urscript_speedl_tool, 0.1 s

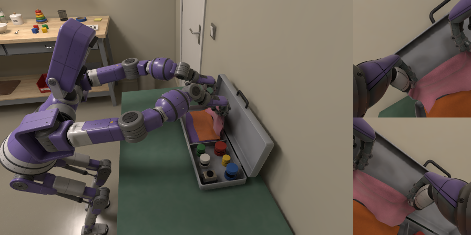R 219 660 823, 33 94 6, 93 -33 16, 0, tips 15 41 123, 24 53 125, 6 55 124, -10 43 56. L 191 661 990, 33 94 5, -93 33 -17, 0, tips 15 -41 123, 23 -52 125, 6 -52 124, -10 -43 56. Base. Camera 1613, 0 64 77, 100 0 0

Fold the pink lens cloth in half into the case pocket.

speedl(in_tool([0.001, -0.021, 0.004, 0.00, 0.00, 0.00]), a=5) # right
rq_move(255) # right
set_thumb([0.000, 0.000, 0.000]) # right
set_index([0.000, 0.000, 0.000]) # right
set_middle([0.000, 0.000, 0.000]) # right
set_ring([0.000, 0.000, 0.000]) # right
speedl(in_tool([-0.001, 0.022, -0.002, -0.04, 0.04, 0.00]), a=5) # left
rq_move(255) # left
set_thumb([0.000, 0.000, 0.000]) # left
set_index([0.000, 0.000, 0.000]) # left
set_middle([0.000, 0.000, 0.000]) # left
set_ring([0.000, 0.000, 0.000]) # left
set_base([0.000, 0.000, 0.00])
